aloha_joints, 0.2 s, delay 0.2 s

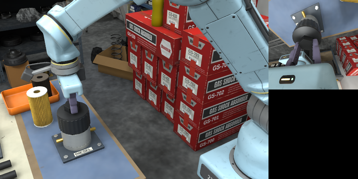R joints 10 35 -42 99 10 67 106, 457 -321 134, 0 0 -100, -12 -99 0, 35. Torso joints 469. Base. Camera 602 270 524, -42 -74 -52, -87 50 0
[0.181, 0.618, -0.737, 1.723, 0.166, 1.166, 1.841, 0.48, 0.469, 0.000, 0.000, 0.000]

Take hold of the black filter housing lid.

[0.040, 0.686, -0.970, 1.772, 0.315, 1.224, 2.415, 0.02, 0.469, 0.000, 0.000, 0.000]
